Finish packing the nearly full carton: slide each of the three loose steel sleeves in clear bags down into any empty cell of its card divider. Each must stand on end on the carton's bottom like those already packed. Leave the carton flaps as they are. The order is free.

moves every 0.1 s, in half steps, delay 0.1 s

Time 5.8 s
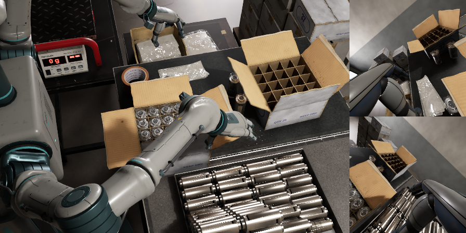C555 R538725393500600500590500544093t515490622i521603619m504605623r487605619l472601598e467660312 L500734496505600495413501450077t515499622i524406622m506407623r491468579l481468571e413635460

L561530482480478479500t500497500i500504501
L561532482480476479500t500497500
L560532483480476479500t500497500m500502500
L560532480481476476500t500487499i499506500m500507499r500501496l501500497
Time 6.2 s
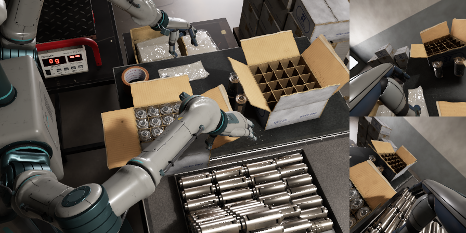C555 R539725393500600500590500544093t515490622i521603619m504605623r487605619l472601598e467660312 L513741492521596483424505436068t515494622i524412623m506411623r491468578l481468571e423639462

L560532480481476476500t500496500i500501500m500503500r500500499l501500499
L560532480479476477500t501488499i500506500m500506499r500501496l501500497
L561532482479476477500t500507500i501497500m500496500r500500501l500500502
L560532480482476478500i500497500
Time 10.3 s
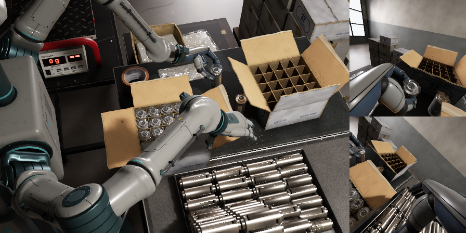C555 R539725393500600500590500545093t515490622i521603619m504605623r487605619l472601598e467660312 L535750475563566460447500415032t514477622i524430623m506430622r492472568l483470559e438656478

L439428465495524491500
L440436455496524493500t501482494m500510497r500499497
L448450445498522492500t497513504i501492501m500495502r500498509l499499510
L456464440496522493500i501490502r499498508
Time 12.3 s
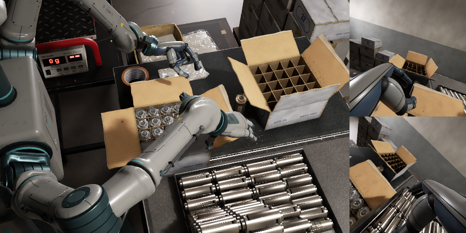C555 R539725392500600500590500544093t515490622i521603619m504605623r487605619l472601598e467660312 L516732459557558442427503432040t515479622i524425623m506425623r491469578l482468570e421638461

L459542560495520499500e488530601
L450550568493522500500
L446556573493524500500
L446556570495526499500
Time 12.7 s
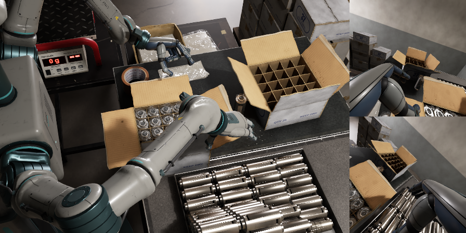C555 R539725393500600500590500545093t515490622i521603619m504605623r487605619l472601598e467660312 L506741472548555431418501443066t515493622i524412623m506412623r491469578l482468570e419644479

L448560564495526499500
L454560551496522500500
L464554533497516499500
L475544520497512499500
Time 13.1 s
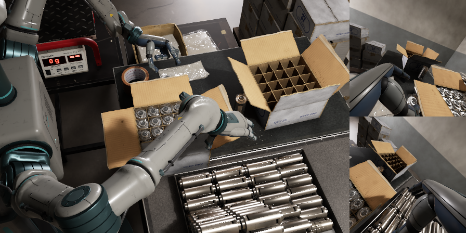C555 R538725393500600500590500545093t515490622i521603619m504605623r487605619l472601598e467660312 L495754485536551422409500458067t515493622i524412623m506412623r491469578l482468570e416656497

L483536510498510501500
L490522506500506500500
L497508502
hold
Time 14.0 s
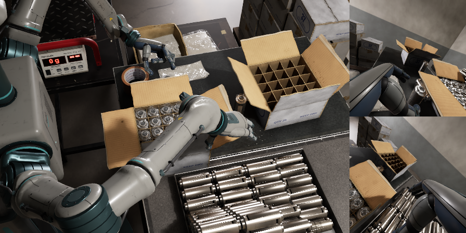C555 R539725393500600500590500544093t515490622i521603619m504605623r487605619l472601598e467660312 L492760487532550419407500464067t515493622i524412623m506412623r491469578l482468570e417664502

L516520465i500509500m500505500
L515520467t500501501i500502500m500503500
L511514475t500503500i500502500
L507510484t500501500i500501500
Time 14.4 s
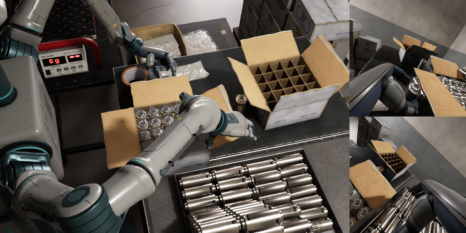C555 R539725393500600500590500544093t515490622i521603619m504605623r487605619l472601598e467660312 L495764480531550419407500464049t515484622i524421623m506420623r491469578l482468570e420666503

Lt500497500
L501500497t501495499i500502500m500503499r500500499l501500500
Lt500497500i500500499m500500499r500500499
Lt500499500i500499500m500499500r500500499
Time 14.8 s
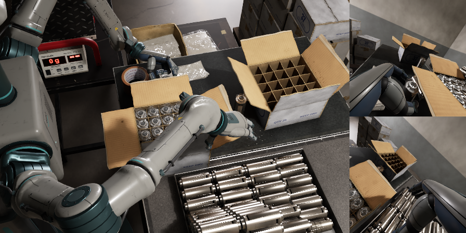C555 R539725393500600500590500544093t515490622i521603619m504605623r487605619l472601598e467660312 L496766478532550419407500463047t515484622i524422623m506423623r491469578l482468570e421667503

Lt500497500i500505500m500504500r499500500
Lt500490500i500505500m500507500r499500500
Li500505500m500505500r500501500
Lt500496500i500505500m500504500r501500500
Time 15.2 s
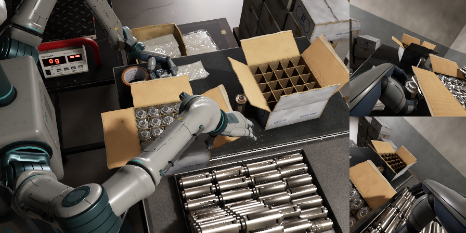C555 R539725393500600500590500544093t515490622i521603619m504605623r487605619l472601598e467660312 L496765477532550419407500463036t515478622i524427623m506427623r491469578l482468570e421667503

Lt500502500m500499500
Lt500494498i500502500m500504499r500500498
Lt501484496i499504499m500507498r500501496l501501497
Lt502478493i499507498m500510497l501501496
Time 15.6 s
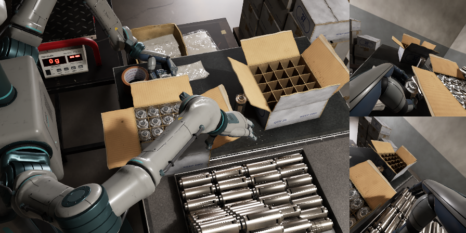C555 R539725393500600500590500544093t515490622i521603619m504605623r487605619l472601598e467660312 L496765477532550419407500463035t515477622i524428623m506428623r492469578l482468570e421667503

L499498503t502480494i499508498r500501496l502501496
L496490512498500501500t502480494i499510498m500511497r500501496l502500496
L495480519r500501496l502500496
L498482515t502481494r500501496l501501496
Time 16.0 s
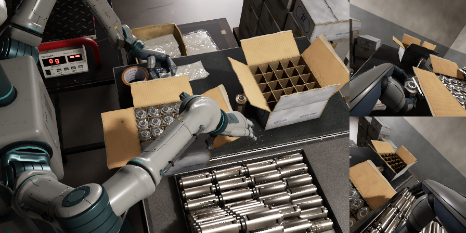C555 R539725393500600500590500544093t515490622i521603619m504605623r487605619l472601598e467660312 L495764479531550419407499463032t515475622i523428623m506428623r492470573l484469564e421667503

L499492505r500501496l500501496
hold
L500498500i499509499r500501496l500500498
L498494504497500499500r500501496l500499498
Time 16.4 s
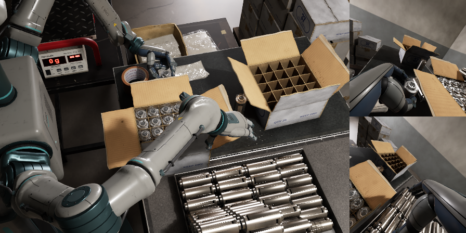C555 R539725393500600500590500544093t515490622i521603619m504605623r487605619l472601598e467660312 L495763480531550419407499464032t514475622i523428623m506428623r492471570l483470560e420665502

L494474520496500500500e485486498
L489450535496500500500t503481494r500500496l500499498e478470490
L489432535494502501500e478456479
L489424528495502503500e479452469
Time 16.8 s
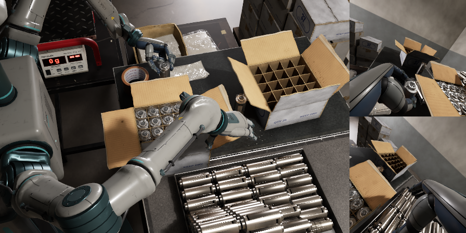C555 R539725393500600500590500545093t515490622i521603619m504605623r487605619l472601598e467660312 L494755486531547418407498463032t514475622i523428623m506428623r492472566l483469557e417662501

L493426511495500503500
L496430493494500501500r500499498
L500438477492500502500
L503446463492500502500
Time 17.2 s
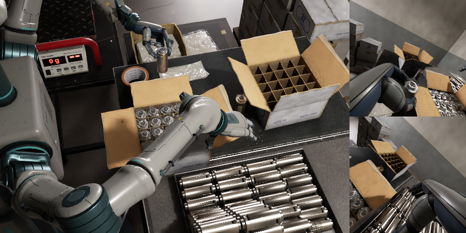C555 R539725393500600500590500544093t515490622i521603619m504605623r487605619l472601598e467660312 L492740487530544416407494464032t515475622i523428623m506428623r492471564l483469556e413651493

L506458445491500501500e489472470
L510466428489502502500e491476470
L515476413489502502500e500480469
L517488401490500503500e506484471
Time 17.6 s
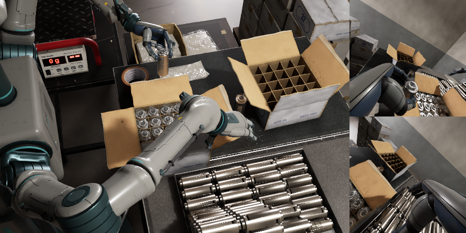C555 R539725393500600500590500545093t515490622i521603619m504605623r487605619l472601598e467660312 L494731473529539413407490465032t515475622i523428623m506428623r492471564l483469556e411644486

L517496396490500503500
L517502396490500503500
L518508398489500502500
L518510398491500501500t504481494m499512496
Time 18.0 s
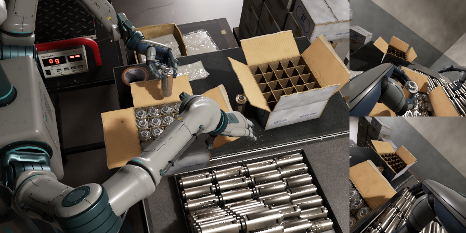C555 R539725393500600500590500544093t515490622i521603619m504605623r487605619l472601598e467660312 L498730450528533410407485466032t515475622i523428623m506428623r492471564l483469556e414642480

L516514399492500502500
L518514398494500501500
L517516405494500501500
L515516413
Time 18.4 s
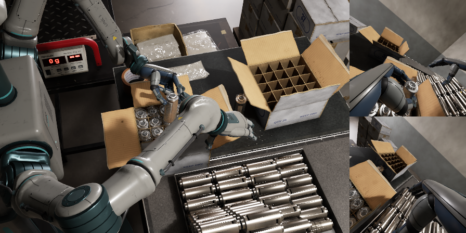C555 R539725393500600500590501544093t515490622i521603619m504605623r487605619l472601598e467660312 L501733428528529408407482467032t515476622i523428623m505428623r492471564l483469556e423643474

L511514430496500500500
L508512448
L505510462498500501500e524506469
L504508472
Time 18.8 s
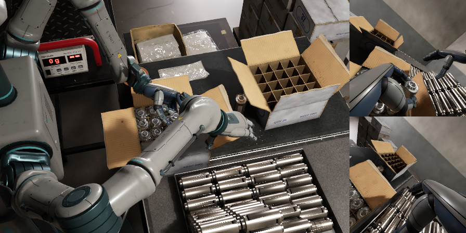C555 R539725393500600500590500544093t515490622i521603619m504605623r487605619l472601598e467660312 L504737414527527408408481467032t516476622i523428623m505428623r492471564l483469556e431645466

L502504485
hold
hold
hold
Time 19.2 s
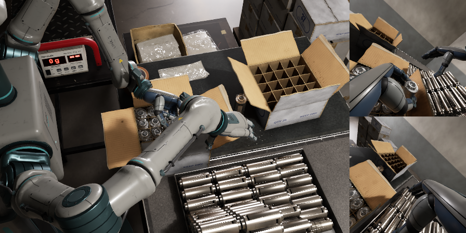C555 R539725393500600500590500544093t515490622i521603619m504605623r487605619l472601598e467660312 L504738411527527408408480467032t516476622i523428623m505428623r492471564l483469556e434646463

hold
L504512488499498498500
L505524478500498496500
L504526484t502481495m500511497
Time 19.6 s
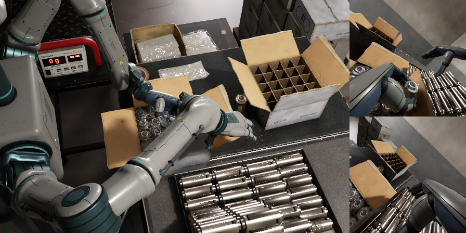C555 R538725393500600500590500544093t515490622i521603619m504605623r487605619l472601598e467660312 L504739409528526408408481467032t516476622i523428623m505428623r492471564l483469556e435647462

L501518495
L499508505
L497504511
L499504510
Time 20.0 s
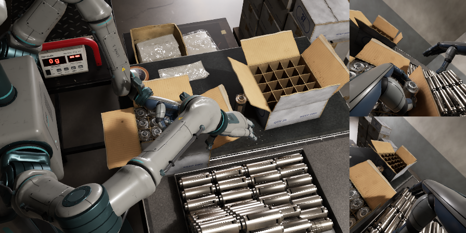C555 R539725393500600500590500545093t515490622i521603619m504605623r487605619l472601598e467660312 L505743409529526408408482466032t515476622i523428623m506428623r492471564l483469556e439650461

L503504505502500499500
L504502495511500495500
L500502488519500496500
L499502491514500496500
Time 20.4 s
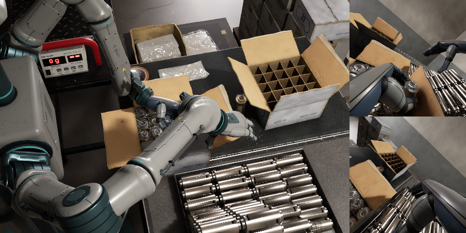C555 R539725393500600500590501544093t515490622i521603619m504605623r487605619l472601598e467660312 L505744409529530409407486466032t516476622i523428623m506429623r492471564l483469556e440650460

hold
Lt500481494
hold
L499498498502498499500t499482495m500509497
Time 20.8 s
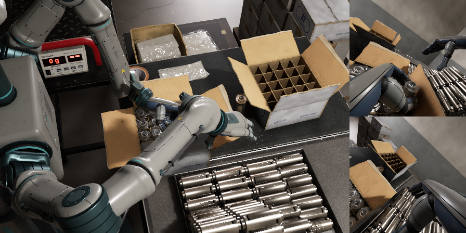C555 R539725393500600500590500544093t515490622i521603619m504605623r487605619l472601598e467660312 L505744408529534411407488465032t517476622i523428623m506429623r492471564l483469556e439649456

L496500486516498495500t499485496i500507499m500508498
L493504476527500491500t498487497i500506499m500507498
L492510479524500490500t498488497m501506498
L493516488515500491500t499489497i500505499e507506473
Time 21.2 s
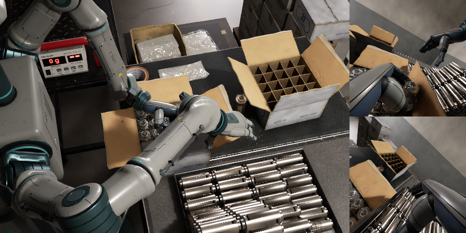C555 R538725393500600500590500545093t515490622i521603619m504605623r487605619l472601598e467660312 L504745406531542415407495464033t515476622i523428623m506429623r492471564l483469556e438647450

L497522495515500498500t501489497i500504499e508508498
L501526497519500505500m500506498e503504505
L502524496523500507500t501490498i500503500e499498503
L501522497524500509500e496496498
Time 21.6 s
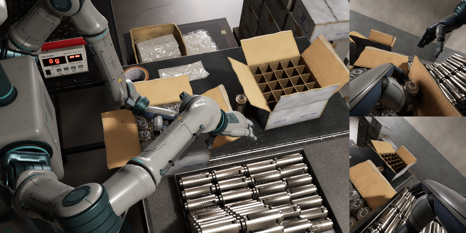C555 R539725393500600500590501545093t515490622i521603619m504605623r487605619l472601598e467660312 L503750404532552421407502464033t514477622i524429622m506428623r492471564l483469556e439648447

L500516496524500509500m500505499e491492494
L501512497524500509500e488490488
L499504498515500505500e490494492
L500500500t502490498
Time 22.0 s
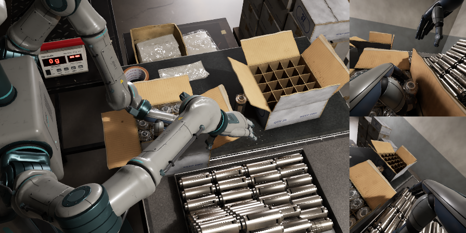C555 R539725393500600500590500544093t515490622i521603619m504605623r487605619l472601598e467660312 L504755404527569433407502464034t514477622i524428623m507428623r492471564l483469556e438647445

Lm499506498
hold
Lt501493499i500503500m500504499
L500496500t500498500i500501500m500501500
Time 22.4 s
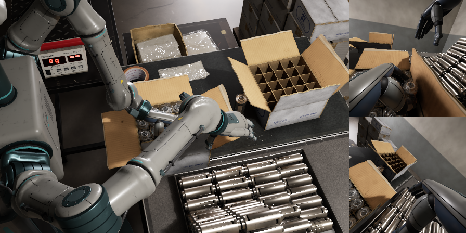C555 R539725393500600500590500544093t515490622i521603619m504605623r487605619l472601598e467660312 L504755404527569433407502464034t515477622i524428623m506428623r492471564l483469556e437647445

L500494500t500501500i500499500m501499500r500500501
Lt500503500i500497500m500496500r500499500
Lt500505500i500494500m500494500r500500499
Lt500508500i500492500m500492500r500500503l500500506
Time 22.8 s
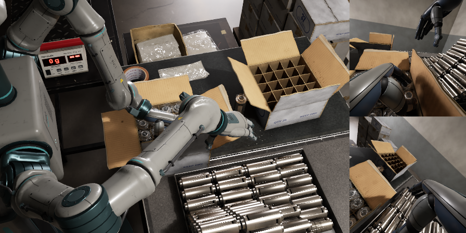C555 R538725393500600500590500544093t515490622i521603619m504605623r487605619l472601598e467660312 L504754404527569433407502464038t514479623i524427623m506426623r492471565l483469556e437646445

Lt501506500m500495500r499500503l500501508
Li500497500r499499510l500500506
Ll500499508
L499498503500502500500t500506500i500494500m500494500r499498506
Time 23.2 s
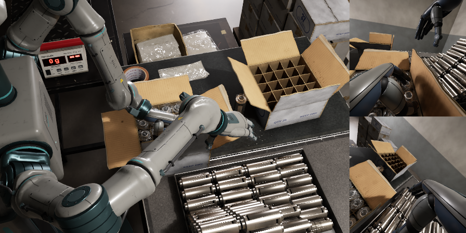C555 R539725393500600500590500544093t515490622i521603619m504605623r487605619l472601598e467660312 L504754404527569433407502464051t515485623i524420623m506420623r492471572l482469563e437646445

L501492518503508498500t500508500i500492500m500492500r500499503l500499506
L506486536505514497500r500499502l500499502
L508480556507522496500l500499502
L511476568509528495500r500500501l500499502
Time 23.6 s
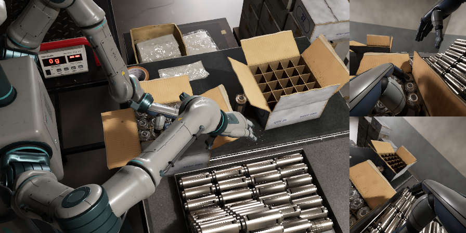C555 R539725393500600500590500544093t515490622i521603619m504605623r487605619l472601598e467660312 L504752409523571433404505472066t515493623i524412623m506412623r491469577l482468569e436646451

L512476577509530492500
L510480578511530491500
L507486566510526494500e458542619
L507490550507520496500e461546598
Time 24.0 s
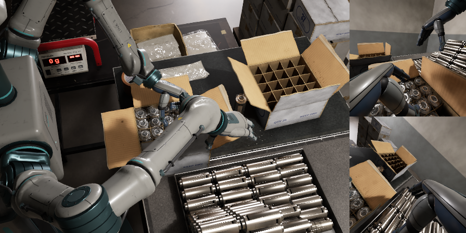C555 R539725393500600500590500545093t515490622i521603619m504605623r487605619l472601598e467660312 L506748423514574434401511492067t515494623i524412623m506412623r491469578l482468570e429649478

L506492541505516497500e465550585
L510492543506516494500e473532552
L512490554508520493500e494492494
L510490562509526495500e511468460
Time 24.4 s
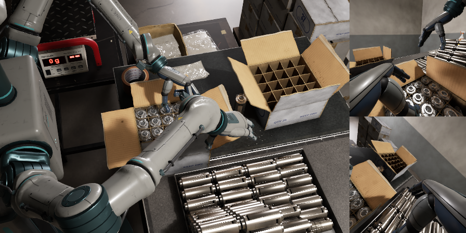C555 R538725393500600500590500545093t515490622i521603619m504605623r487605619l472601598e467660312 L508746435508577436402516508067t515494623i524412623m506412623r491469579l482468570e422659496

L509492569511530495500e519476463
L512492577510532494500
L512496582510534494500
L513500583512534493500
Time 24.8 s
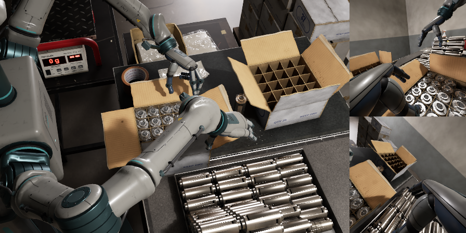C555 R539725393500600500590500544093t515490622i521603619m504605623r487605619l472601598e467660312 L511744451498581441407519530067t515494623i524412623m506412623r491469579l482468570e425654489

L515504579512534493500e540526492
L517508574512532493500e550532486
L517516567512532493500e557540482
L520524560510532494500e560552483
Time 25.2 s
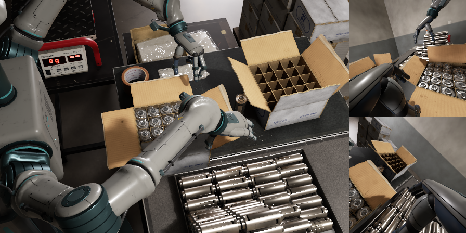C555 R538725393500600500590500544093t515490622i521603619m504605623r487605619l472601598e467660312 L514745469489586451419521554067t515494623i524412623m506412623r491469579l482468570e434660487

L522532548509532492500e559562485
L524538532509530492500e554566488
L524544516510528494500e549566484
L526550501510528494500e547570474
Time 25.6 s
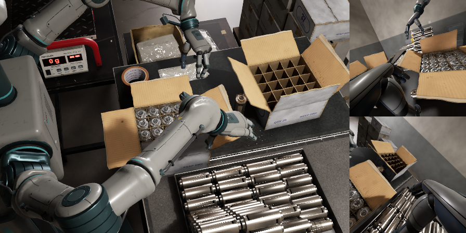C555 R539725393500600500590500544093t515490622i521603619m504605623r487605619l472601598e467660312 L519753478484590460435520573067t515494623i524412623m506412623r491469579l482468570e446672484

L527556483509528492500e546572465
L528558469509528492500e542572461
L526552461508524493500e533564461
L521542461506520494500e522554468
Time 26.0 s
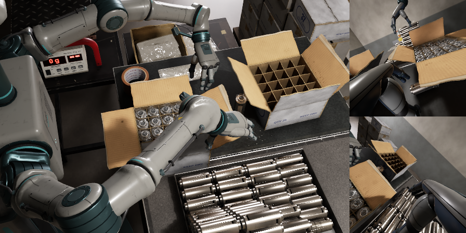C555 R539725393500600500590500544093t515490622i521603619m504605623r487605619l472601598e467660312 L524765474481594471454518587067t515494623i524412623m506412623r491469579l482468570e456688477

L514532466507516496500e519540470
L511524472505512497500e511530472
L508514483503508498500
L503506493
